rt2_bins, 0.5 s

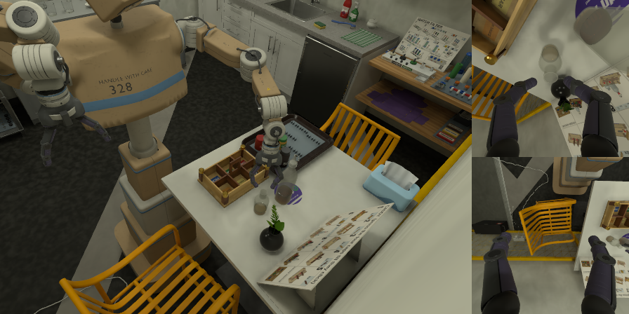R 337 -279 1406, 0 0 -100, 0 100 0, 126, tips 0 -74 146, 0 74 147. L 558 221 1105, 19 -18 -97, 69 73 0, 44, tips 0 30 146, 0 -30 146. Base. Camera 976 -337 1947, -50 48 -72, 64 77 6

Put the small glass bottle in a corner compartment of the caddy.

0 128 128 128 128 128 128 0 128 128 128 128 128 128 135 123 101 128 128 128 165 128 128 128 128 128 128 128 128 128
